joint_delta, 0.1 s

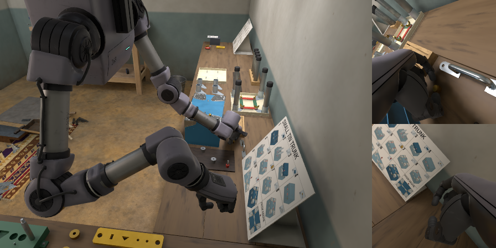R joints -10 26 132 29 -78 -1, 411 -303 1075, 3 0 -100, 94 34 3, 10, tips 15 28 109, 22 64 109, 5 44 74, -11 40 66, -27 37 59. L joints 20 -1 39 -46 -59 87, 489 353 804, -14 6 -99, -42 -91 1, 13, tips 16 -27 109, 23 -66 109, 5 -44 75, -11 -40 66, -27 -38 60. Torso joints 637. Base. Camera 387 -752 1623, -11 83 -55, 99 13 0

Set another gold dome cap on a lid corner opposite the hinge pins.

R500501500501500501499t500500500i500500500m500500500r500500500l500500500 L510501465490518520500t500500500i500499500m500500500r500500500l500500500
